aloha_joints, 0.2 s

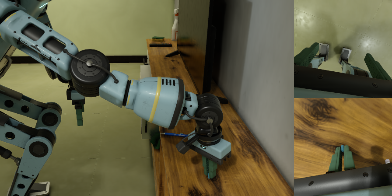R joints 94 29 -36 28 53 -70 -45, 682 -454 20, 15 9 -98, -53 85 0, 7. L joints 52 4 -65 110 13 -112 69, 297 -27 19, 0 1 -100, 0 -100 -1, 110. Torso joints 188. Camera 395 -1112 546, 14 91 -39, 99 -15 0
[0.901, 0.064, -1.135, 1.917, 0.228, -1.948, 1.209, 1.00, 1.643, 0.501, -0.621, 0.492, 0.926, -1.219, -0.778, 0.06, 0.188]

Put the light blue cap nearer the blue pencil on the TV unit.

[0.901, 0.064, -1.135, 1.917, 0.228, -1.947, 1.209, 1.00, 1.642, 0.503, -0.620, 0.500, 0.926, -1.223, -0.774, 0.00, 0.188]
